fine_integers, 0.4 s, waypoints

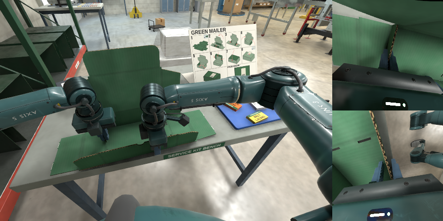R 398 -57 822, 1 0 -100, -100 -1 -1, 22. L 480 113 833, 13 -1 -99, 2 -100 1, 3. Base. Camera 110 -20 1248, 73 -18 -66, -24 -97 0
39796,-5736,82246,-22294,22076,-80,2188,48022,11349,83329,31267,265,1977,264,0,0,0

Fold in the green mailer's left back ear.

41606,-6742,87395,-21999,21461,-998,2170,47759,11212,82546,31219,33,1604,308,-31,-42,2
